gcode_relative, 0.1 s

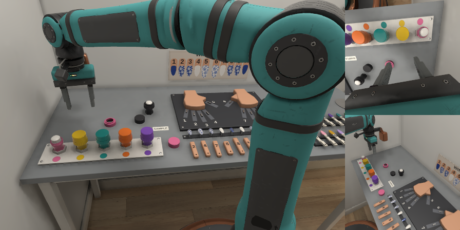R 332 552 136, -5 -2 -100, -36 93 1, 59. Camera -226 234 527, 81 3 -59, 8 -100 5

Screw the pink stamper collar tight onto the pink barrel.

G91 G1 X15.4 Y-11.4 Z-16.3 A0.1 B0.6 C0.2 S59.4
